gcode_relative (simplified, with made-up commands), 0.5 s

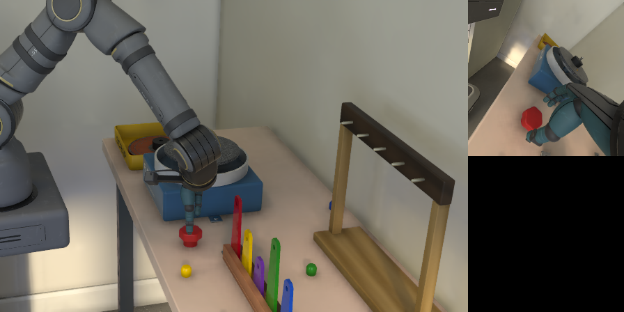R 391 -152 55, 0 1 -100, 41 91 1, 59, tips 13 4 104, 18 75 105, 4 75 105. Base. Camera -46 -1359 742, 36 84 -40, 93 -37 5

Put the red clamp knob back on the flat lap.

G91 G1 X1.0 Y0.8 Z-1.1 A-0.1 B-0.4 C-0.5 S59.2
